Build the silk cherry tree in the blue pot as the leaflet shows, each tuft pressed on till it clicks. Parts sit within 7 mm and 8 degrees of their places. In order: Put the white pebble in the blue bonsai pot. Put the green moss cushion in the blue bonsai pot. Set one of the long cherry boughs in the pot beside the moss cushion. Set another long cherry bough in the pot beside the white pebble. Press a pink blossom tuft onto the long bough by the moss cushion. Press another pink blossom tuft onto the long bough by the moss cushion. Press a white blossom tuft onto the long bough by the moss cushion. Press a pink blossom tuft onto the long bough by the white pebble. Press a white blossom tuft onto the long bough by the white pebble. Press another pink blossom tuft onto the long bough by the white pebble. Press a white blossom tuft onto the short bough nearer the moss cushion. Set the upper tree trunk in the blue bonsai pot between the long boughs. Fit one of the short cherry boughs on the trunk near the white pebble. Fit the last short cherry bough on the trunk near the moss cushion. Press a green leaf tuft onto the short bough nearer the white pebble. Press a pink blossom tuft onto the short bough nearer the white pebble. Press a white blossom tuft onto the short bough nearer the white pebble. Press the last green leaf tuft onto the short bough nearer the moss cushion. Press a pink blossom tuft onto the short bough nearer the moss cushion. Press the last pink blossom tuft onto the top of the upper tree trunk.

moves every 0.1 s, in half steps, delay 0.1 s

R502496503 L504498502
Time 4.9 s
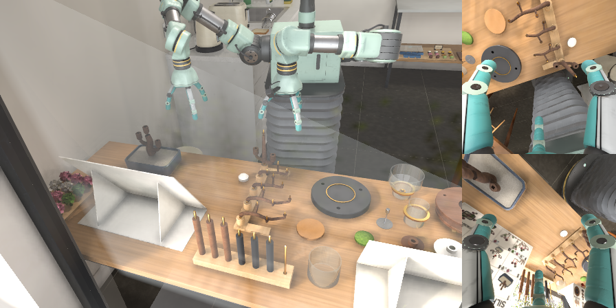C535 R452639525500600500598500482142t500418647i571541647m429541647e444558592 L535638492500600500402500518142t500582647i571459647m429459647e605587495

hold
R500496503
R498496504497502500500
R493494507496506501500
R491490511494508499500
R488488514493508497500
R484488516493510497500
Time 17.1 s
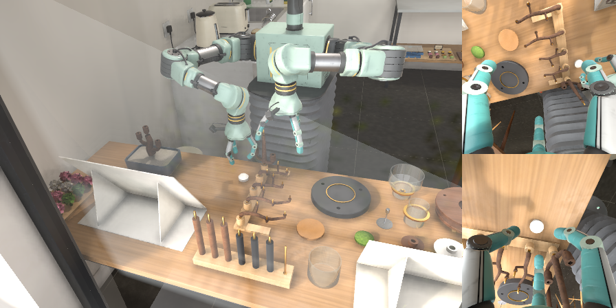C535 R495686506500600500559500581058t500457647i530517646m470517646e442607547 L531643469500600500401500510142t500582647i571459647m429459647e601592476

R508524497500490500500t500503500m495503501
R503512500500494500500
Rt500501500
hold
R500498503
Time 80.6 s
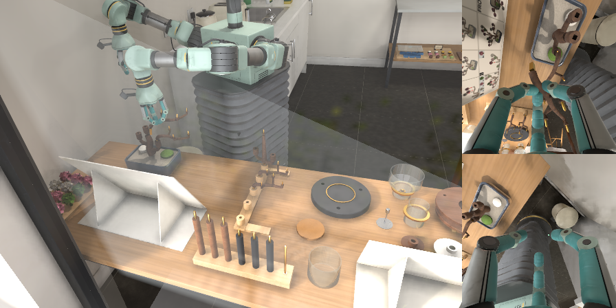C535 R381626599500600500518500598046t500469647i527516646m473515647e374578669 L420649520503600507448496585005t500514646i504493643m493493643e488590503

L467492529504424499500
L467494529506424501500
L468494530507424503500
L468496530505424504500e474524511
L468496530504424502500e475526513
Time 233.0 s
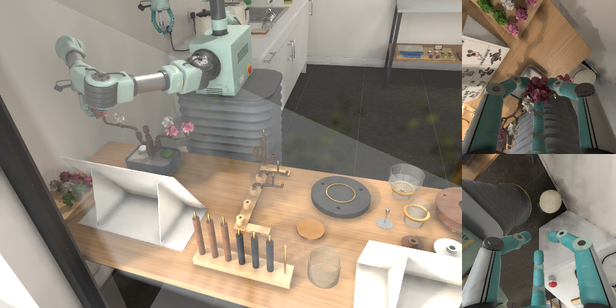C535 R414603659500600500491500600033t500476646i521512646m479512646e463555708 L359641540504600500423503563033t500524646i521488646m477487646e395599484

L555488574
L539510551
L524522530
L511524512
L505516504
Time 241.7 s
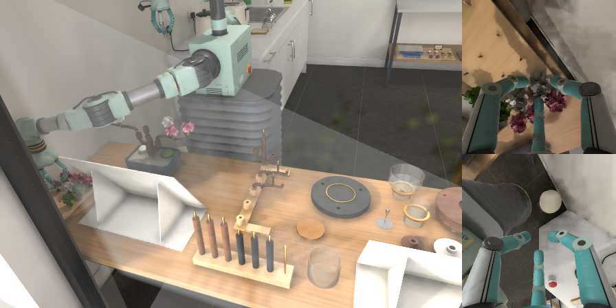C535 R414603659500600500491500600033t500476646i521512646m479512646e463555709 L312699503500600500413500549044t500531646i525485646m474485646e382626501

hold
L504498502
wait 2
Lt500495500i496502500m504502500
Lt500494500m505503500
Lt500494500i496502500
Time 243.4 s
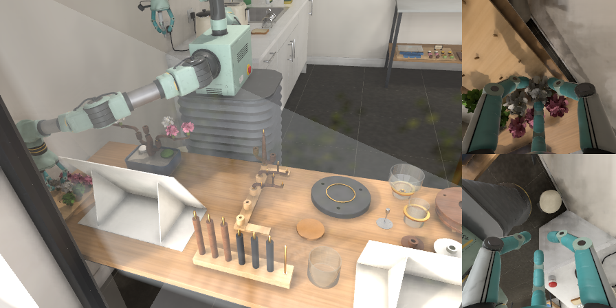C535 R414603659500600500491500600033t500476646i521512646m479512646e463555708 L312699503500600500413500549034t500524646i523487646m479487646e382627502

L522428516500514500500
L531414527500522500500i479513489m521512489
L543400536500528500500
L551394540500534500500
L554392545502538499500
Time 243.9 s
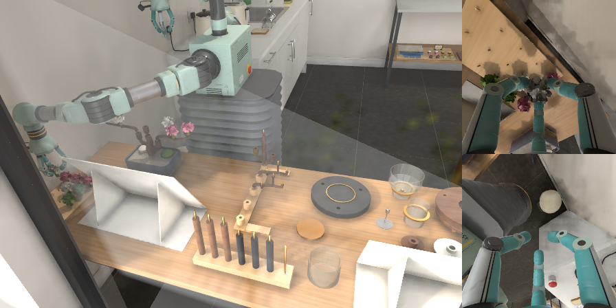C535 R414603659500600500491500600033t500476646i521512646m479512646e463555708 L316683507499600500420500560034t500524646i522487646m479487646e386618493

L557392548502540499500
L558394550500540497500
L559394551499540498500
L561398550499538498500
L559404551500534500500
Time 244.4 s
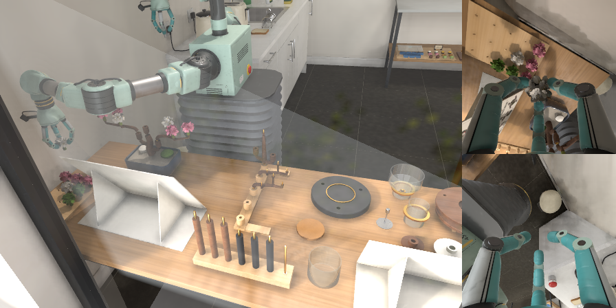C535 R414603659500600500491500600033t500476646i521512646m479512646e463555708 L330657519499600500444500583034t500524646i522487646m479487646e393604486

L554420545502528499500
L545438539502520499500
L535462529500514497500
L525482521499510498500
L514494512
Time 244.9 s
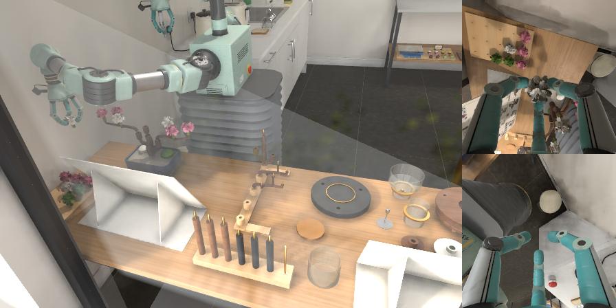C535 R414603659500600500491500600033t500476646i521512646m479512646e463555708 L339643527499600500460500591034t500524646i522487646m479487646e395598485

hold
hold
hold
B500500501
B497499508
B492497521
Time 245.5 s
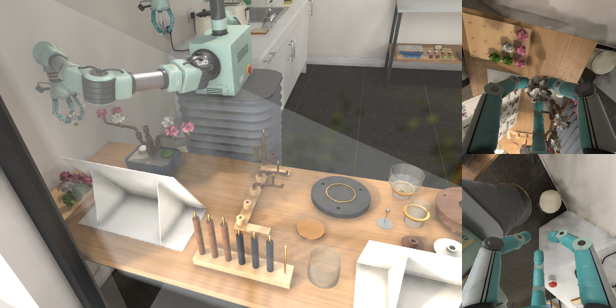C535 R414603658500600500491500600033t500476646i521512646m479512646e462555708 L341643528500600500462500592034t500524646i522487646m479487646e396598485

B487495537
B482493551
B478492562
B475491570
B474490574
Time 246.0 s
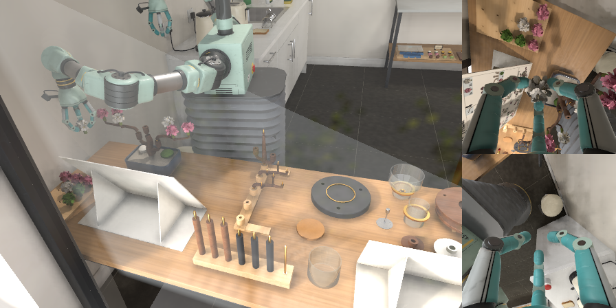C535 R413603648500600500477500597033t500476646i521512646m479512646e455555704 L359643508500600500449500586034t500524646i522487646m479487646e419598473

B474489575
B476489571
B478491565
B481493554
L501498502 B485495541
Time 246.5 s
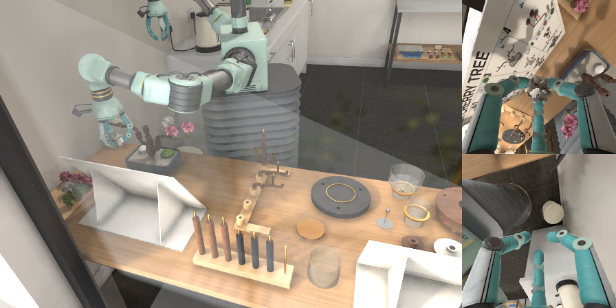C535 R416603629500600500453500588033t500476646i521512646m479512646e441555694 L399643480500600500429500570034t500524646i522487646m479487646e466598462

B491497526
B496499513
B497501511
B493503521
B488504538
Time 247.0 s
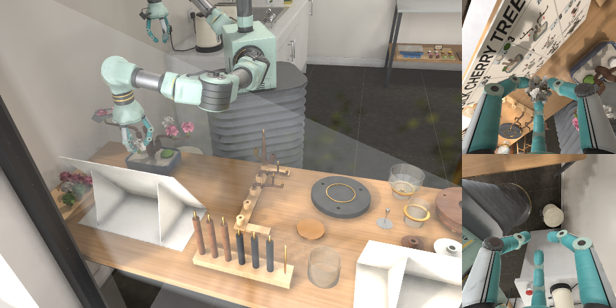C535 R417603621500600500445500583033t500476646i521512646m479512646e437555688 L415643472500600500422500563034t500524646i522487646m479487646e483598460

B484506552
B480507563
L504496499501500502500 B478508570
L500498500 B476508574
Li479514489m520511490 B477508574
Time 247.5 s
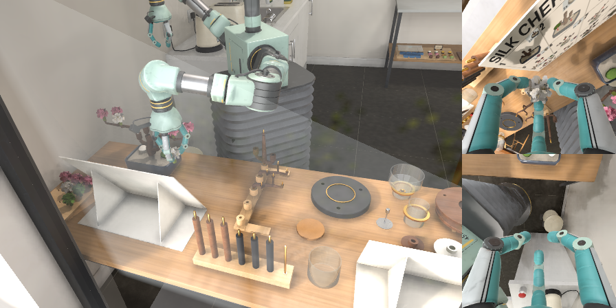C535 R425603601500600500430500571033t500476646i521512646m479512646e431555671 L451643454500600500412500547034t500524646i522487646m479487646e520598455

B478508571
B480507565
B483506554
B487505541
B492504526
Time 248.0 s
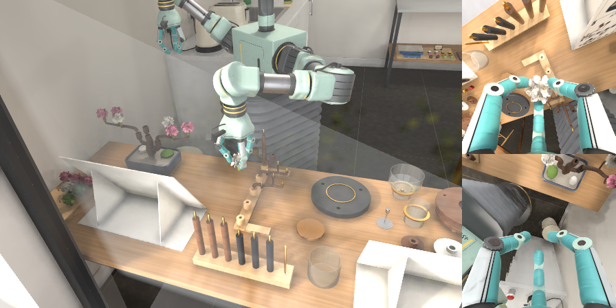C535 R438603579500600500415500553033t500476646i521512646m479512646e427555648 L499643442499600500403499525034t500524646i523487646m479487646e565598460

B497502513
B499503511
B500507521
B499512537
B498516552
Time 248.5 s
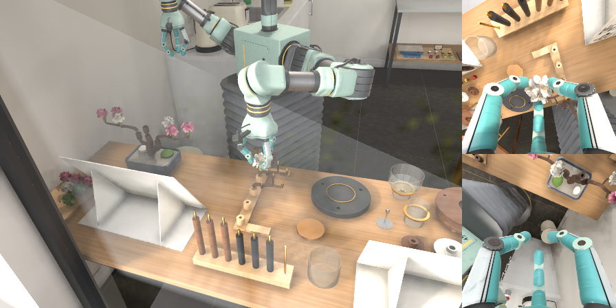C535 R441604572501600500411501546033t500476646i521512646m479512646e427555639 L512643440500600500402500517034t500524646i523487646m480487646e579598462

B497520563
B497523571
B496524575
B496524575
B497522571
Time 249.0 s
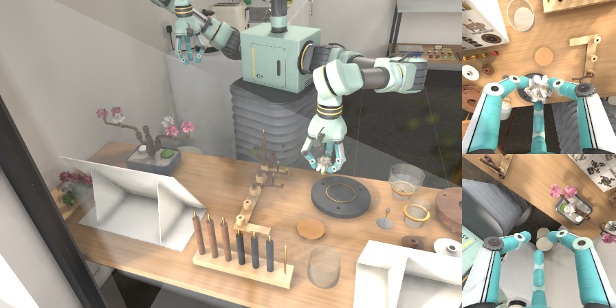C535 R459603543500600500403500525033t500476646i521512646m479512646e429555606 L558643431500600500400500494034t500524646i523487646m480487646e617598468

B497520564
B497517554
B498513541
B499508526
B500504511
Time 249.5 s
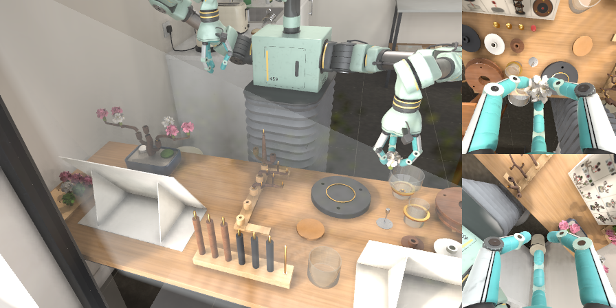C535 R481603522500600500400500504033t500476646i521512646m479512646e437555577 L601643433499600500404499473034t500524646i523487646m480487646e650598482

hold
hold
hold
hold
R505498504
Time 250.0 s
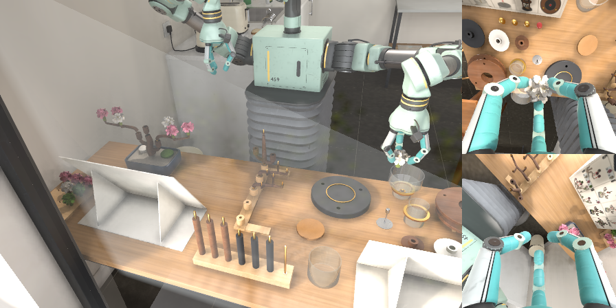C535 R482603520501600500400501502033t500476646i521512646m479512646e438555574 L604643434500600500404500472034t500524646i523487646m480487646e653598483

R513508501 Li479514488m518511491
R523522498500502500500
R541540495500504500500
R555556495500504500500 L497496502
R569570493500506500500
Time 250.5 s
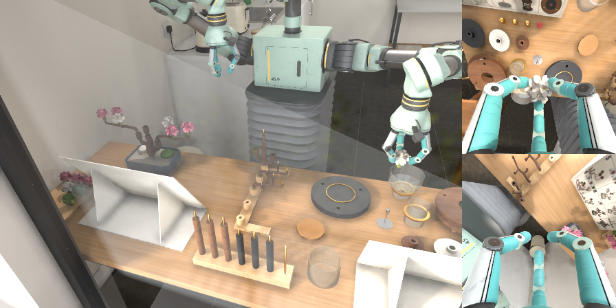C535 R486607520500600500400500503033t500476646i521512646m479512646e439556571 L605643434500600500404500472034t500524646i523487646m479488646e653598483

R575580491500508500500
R577586491499508498500
R576590490499508498500
R571594493499508498500
R566598492499510498500
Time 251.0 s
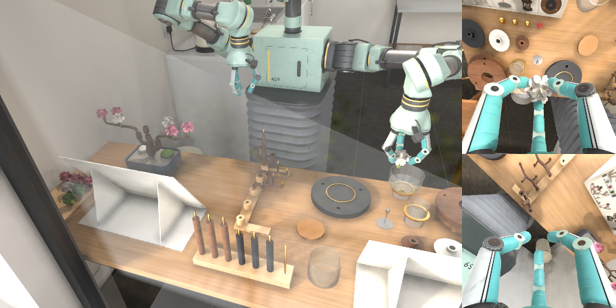C535 R503625517500600500400500508033t500476646i521512646m479512646e444562555 L605643434500600500404500471034t500524646i523487646m479488646e653598483

R558602495499508498500e536544423
R551602496499508498500
R538592498500506500500
R524580500500506500500
R513560501
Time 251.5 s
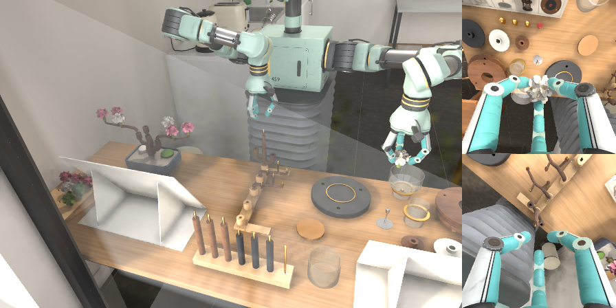C535 R516648515500600500401500515033t500476646i521512646m479512646e452571538 L605643434500600500404500471034t500524646i523487646m479488646e653598483

R505544504499502498500
R501524502
R500514503
hold
hold
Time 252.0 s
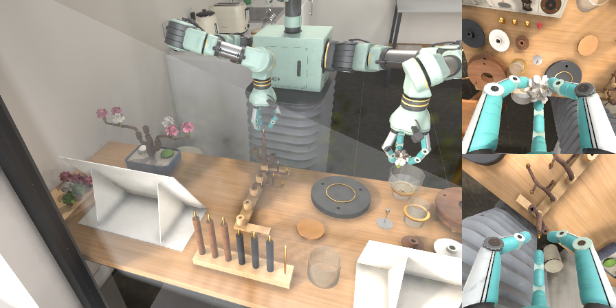C535 R518658515500600500401500516033t500476646i521512646m479512646e454578533 L604643434500600500404500472034t500524646i523487646m479488646e653598483

hold
hold
R498498504500502500500
hold
hold
hold
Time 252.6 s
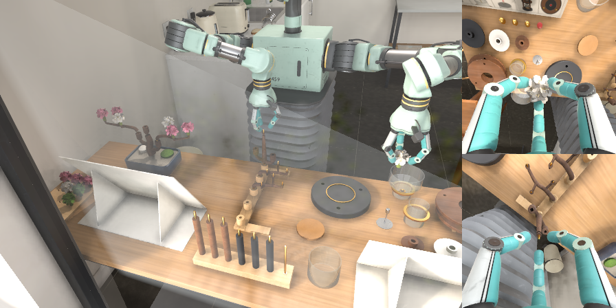C535 R518658515500600500401500517033t500476646i521512646m479512646e453578533 L605643434500600500404500471034t500524646i523487646m479488646e653598483

R500516503
R500536503
R498558504
R497564502
R498568504
R500566503
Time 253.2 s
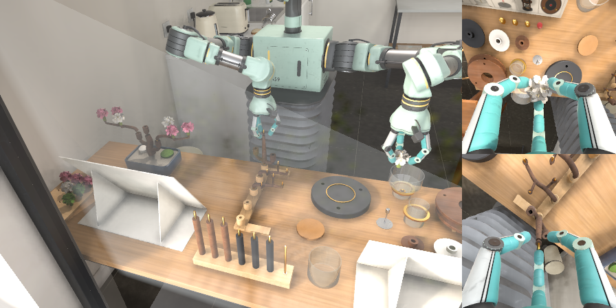C535 R518667515500600501401500517033t500476646i521512646m479512646e454584529 L605643434500600500404500472034t500524646i523487646m479488646e653598483

R500558503
R500548503
R500528503
hold
hold
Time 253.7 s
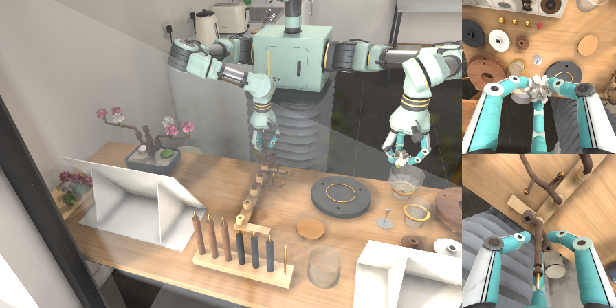C535 R518680515500600501401500517033t500476646i521512646m479512646e454593526 L604643434500600500404500472034t500524646i523487646m479488646e653598483

hold
Rt500504500i497498500m503499500
Rt500512500i490494500m510495500 Lt501483493i479515488
Ri490494500m510495500
Rt500502500i496497500m505497500
Rt500504498i494497497m505497497
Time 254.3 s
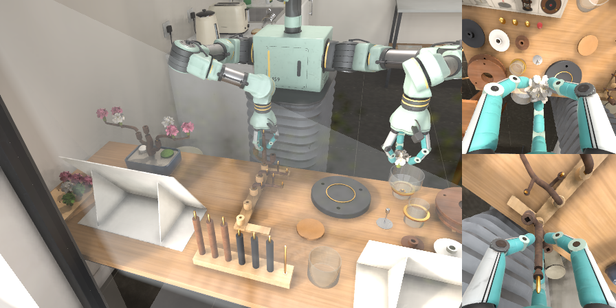C535 R518680515500600500401500517014t500486647i513508647m486508647e454593526 L605643434500600500404500471034t500524646i523487646m480488646e653598483

Rt500507497i491495495m508495495
Rt500509496i489494494m510494494
hold
Lt501483492i478515487m517511492
hold
hold
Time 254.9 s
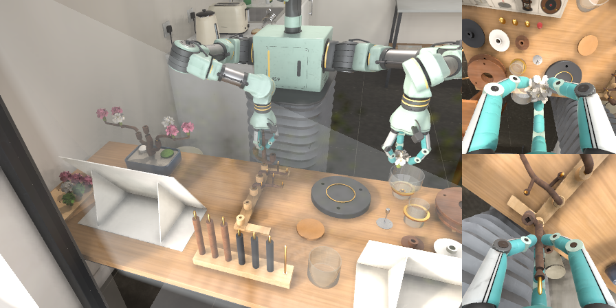C535 R518680515500600500401500517011t500487646i512507646m488507645e454593526 L604643434500600500404500472034t500524646i523487646m479488646e653598483

R500490503
R500480503
R500470503
R498466504
R498466504
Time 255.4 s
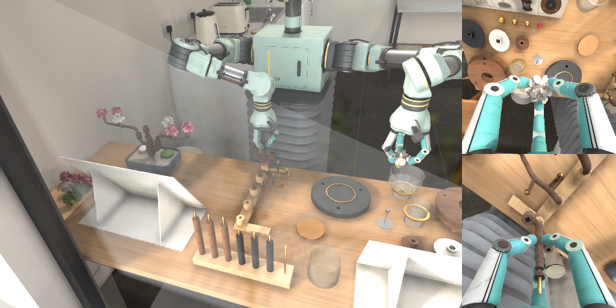C535 R518677515500600500401500517011t500487646i512507646m488507645e454590527 L604643434500600500404500472034t500524646i522487646m479488646e653598483

R498472504
R500482503
hold
hold
hold
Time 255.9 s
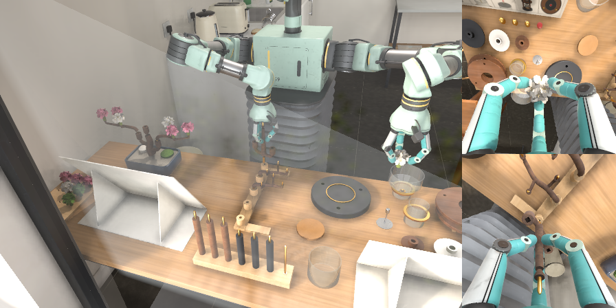C535 R518673515500600500401500517011t500487646i512507646m488507645e454588528 L605643434500600500404500472034t500524646i522487646m479488646e653598483

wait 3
R500478503500502500500t500514493i482490489m518491490
R497456502500508500500t500523486i472484478m528485479
R488426504498516501500t500525483i469483474m531483475
R479408508500522500500
R462394512500528500500t500524484
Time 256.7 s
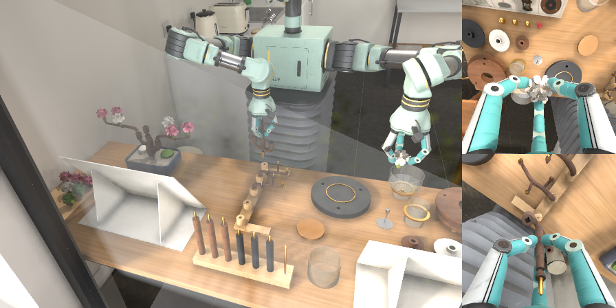C535 R517664515500600500403500523009t500489645i511507645m489507645e453583530 L605643434500600500404500472034t500524646i522487646m479488646e653598483

R444390515500534500500i469482474
R425392519500538500500
R415400522500540500500
R404412524500542500500e444462607
R397420525500542500500 Lt501483492i479515488m517509492
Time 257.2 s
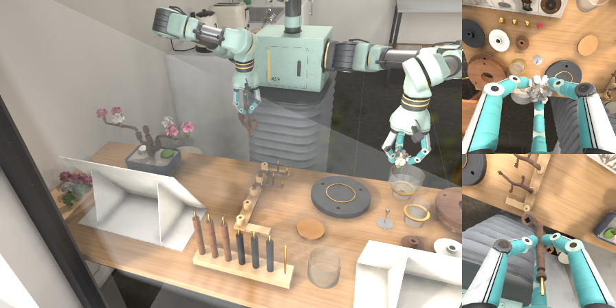C535 R502641518500600500413500549009t500489645i511507645m489507645e442571548 L604643434500600500404500472034t500524646i522487646m479488646e653598483

R389430528500544500500
R385436528501544502500
R381446529501546502500 Lt501485494i482513491m514508494
R378452528501546502500 Lt501488495i486511492m510506496
R375460528501546502500 Lt501488495i484512492
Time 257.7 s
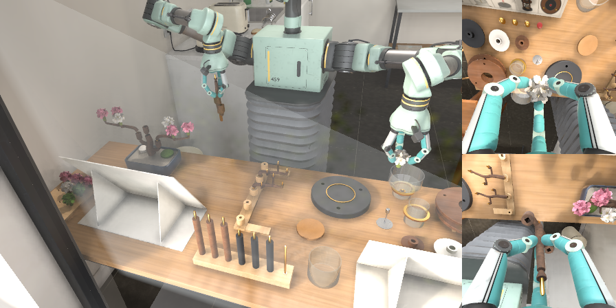C535 R477626524501600500435501576009t500489645i511507645m489507645e429567573 L604643434500600500404500472034t500524646i523487646m479488646e653598483

R373466529501546502500 Lt501488495i483512491
R372472530501546502500e479512577 Lt501488495
R372476530500546503500e484512570
R371482529500546503500
R371488529500544503500
